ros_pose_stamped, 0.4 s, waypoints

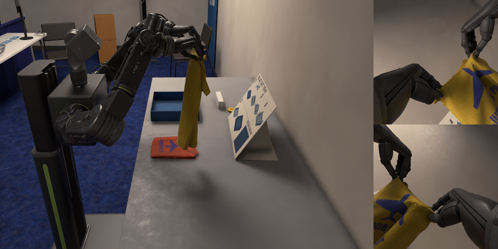R 519 -150 497, 61 27 -74, 67 32 67, 1, tips 13 34 104, 18 49 107, 0 46 106, -11 38 102, -23 41 92. L 520 -7 498, 61 -29 -74, -67 31 -67, 0, tips 12 -31 104, 19 -43 106, 4 -43 107, -11 -38 102, -23 -40 92. Base. Camera 453 -1253 808, 2 89 -46, 100 -2 1
right_pose: {position: {x: 0.5186, y: -0.1501, z: 0.4969}, orientation: {x: 0.503, y: 0.787, z: 0.298, w: 0.197}}
right_gripper: {position: 0.0007}
right_thumb: {thumb_x: 0.0129, thumb_y: 0.0341, thumb_z: 0.1039}
right_index: {index_x: 0.0184, index_y: 0.0485, index_z: 0.1066}
right_middle: {middle_x: 0.0004, middle_y: 0.0462, middle_z: 0.1055}
right_ring: {ring_x: -0.0106, ring_y: 0.0384, ring_z: 0.1020}
right_little: {little_x: -0.0229, little_y: 0.0407, little_z: 0.0922}
left_pose: {position: {x: 0.5201, y: -0.0070, z: 0.4976}, orientation: {x: -0.501, y: 0.787, z: -0.304, w: 0.192}}
left_gripper: {position: 0.0000}
left_thumb: {thumb_x: 0.0125, thumb_y: -0.0311, thumb_z: 0.1043}
left_index: {index_x: 0.0187, index_y: -0.0434, index_z: 0.1059}
left_middle: {middle_x: 0.0041, middle_y: -0.0431, middle_z: 0.1066}
left_ring: {ring_x: -0.0108, ring_y: -0.0383, ring_z: 0.1024}
left_little: {little_x: -0.0228, little_y: -0.0400, little_z: 0.0919}
base: {forward: 0.0000, left: 0.0000, turn_left: 0.000}

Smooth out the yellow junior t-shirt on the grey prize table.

right_pose: {position: {x: 0.5188, y: -0.1494, z: 0.4972}, orientation: {x: 0.503, y: 0.787, z: 0.297, w: 0.197}}
right_gripper: {position: 0.0000}
right_thumb: {thumb_x: 0.0180, thumb_y: 0.0696, thumb_z: 0.0818}
right_index: {index_x: 0.0159, index_y: 0.0238, index_z: 0.0941}
right_middle: {middle_x: 0.0039, middle_y: 0.0339, middle_z: 0.0988}
right_ring: {ring_x: -0.0105, ring_y: 0.0393, ring_z: 0.1020}
right_little: {little_x: -0.0230, little_y: 0.0406, little_z: 0.0922}
left_pose: {position: {x: 0.5203, y: -0.0058, z: 0.4977}, orientation: {x: -0.501, y: 0.787, z: -0.305, w: 0.192}}
left_thumb: {thumb_x: 0.0180, thumb_y: -0.0681, thumb_z: 0.0817}
left_index: {index_x: 0.0142, index_y: -0.0181, index_z: 0.0922}
left_middle: {middle_x: 0.0042, middle_y: -0.0295, middle_z: 0.0986}
left_ring: {ring_x: -0.0108, ring_y: -0.0382, ring_z: 0.1023}
left_little: {little_x: -0.0228, little_y: -0.0405, little_z: 0.0919}
base: {forward: -0.0383, left: 0.1162, turn_left: -0.003}
